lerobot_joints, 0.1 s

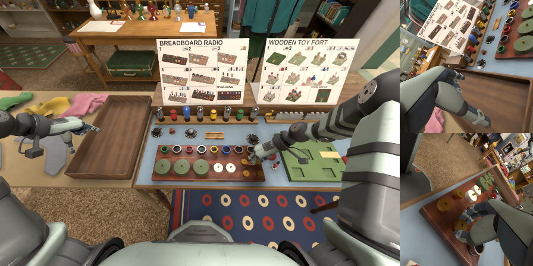R joints 124 18 -18 103 -44 -33 -101, 413 -239 811, 0 0 -100, -12 99 0, 17, tips 12 25 104, 20 55 105, 5 55 105, -9 35 49. L joints 150 11 -59 116 -62 -18 -54, 402 386 976, 0 0 -100, -86 50 0, 61, tips 12 11 103, 13 -89 104, 5 -36 62, -9 -34 55. Torso joints 670. Base. Camera 126 1 1397, 59 1 -80, 2 -100 0
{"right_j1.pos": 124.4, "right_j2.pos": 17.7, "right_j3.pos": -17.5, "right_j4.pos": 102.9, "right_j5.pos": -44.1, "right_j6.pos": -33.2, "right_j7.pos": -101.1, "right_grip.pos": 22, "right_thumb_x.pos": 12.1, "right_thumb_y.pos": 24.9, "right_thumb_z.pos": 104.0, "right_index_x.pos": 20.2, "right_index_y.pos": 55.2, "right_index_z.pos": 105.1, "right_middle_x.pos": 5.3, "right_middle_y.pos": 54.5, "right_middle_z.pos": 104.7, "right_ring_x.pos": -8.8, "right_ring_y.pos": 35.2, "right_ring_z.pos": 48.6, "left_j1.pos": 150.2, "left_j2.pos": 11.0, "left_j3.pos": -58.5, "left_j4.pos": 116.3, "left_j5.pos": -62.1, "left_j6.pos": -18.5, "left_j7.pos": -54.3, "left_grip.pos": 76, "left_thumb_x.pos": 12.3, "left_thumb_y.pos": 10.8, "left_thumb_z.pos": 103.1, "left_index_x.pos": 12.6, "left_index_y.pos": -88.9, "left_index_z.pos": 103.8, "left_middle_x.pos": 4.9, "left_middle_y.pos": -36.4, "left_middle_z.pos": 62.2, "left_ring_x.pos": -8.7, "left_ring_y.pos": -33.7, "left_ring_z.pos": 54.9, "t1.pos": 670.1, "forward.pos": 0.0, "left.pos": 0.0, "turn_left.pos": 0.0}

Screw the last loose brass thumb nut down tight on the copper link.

{"right_j1.pos": 129.6, "right_j2.pos": 21.8, "right_j3.pos": -18.4, "right_j4.pos": 114.8, "right_j5.pos": -39.2, "right_j6.pos": -13.3, "right_j7.pos": -88.8, "right_grip.pos": 3, "right_thumb_x.pos": 14.4, "right_thumb_y.pos": 41.1, "right_thumb_z.pos": 99.0, "right_index_x.pos": 18.2, "right_index_y.pos": 46.1, "right_index_z.pos": 102.0, "right_middle_x.pos": 5.0, "right_middle_y.pos": 48.0, "right_middle_z.pos": 102.3, "right_ring_x.pos": -8.8, "right_ring_y.pos": 36.0, "right_ring_z.pos": 47.0, "left_j1.pos": 150.2, "left_j2.pos": 11.0, "left_j3.pos": -58.5, "left_j4.pos": 116.2, "left_j5.pos": -62.1, "left_j6.pos": -18.5, "left_j7.pos": -54.3, "left_grip.pos": 76, "left_thumb_x.pos": 12.4, "left_thumb_y.pos": 10.8, "left_thumb_z.pos": 103.2, "left_index_x.pos": 12.6, "left_index_y.pos": -89.8, "left_index_z.pos": 103.7, "left_middle_x.pos": 4.9, "left_middle_y.pos": -36.4, "left_middle_z.pos": 62.3, "left_ring_x.pos": -8.7, "left_ring_y.pos": -33.7, "left_ring_z.pos": 54.6, "t1.pos": 670.1, "forward.pos": 0.1, "left.pos": 0.1, "turn_left.pos": 0.0}
